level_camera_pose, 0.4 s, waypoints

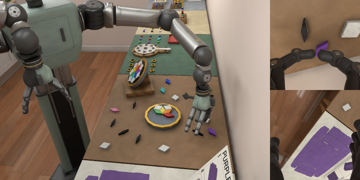R -353 523 711, 0 100 0, 87 0 50, 126, tips 0 -75 145, 23 74 147, 0 74 147, -23 74 147. L 248 794 853, 7 99 -14, 67 6 74, 3, tips 0 14 129, 23 -103 129, 0 -7 131, -23 -102 129. Base. Camera 851, -4 57 82, 100 8 0
R412631428500600500587500550126t500500500i500500500m500500500r500500500 L562699463507599486567506574003t500500500i500500500m500500500r500500500 B500500500

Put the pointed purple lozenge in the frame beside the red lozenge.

L566699462507599486567506574021t500508500m500487500
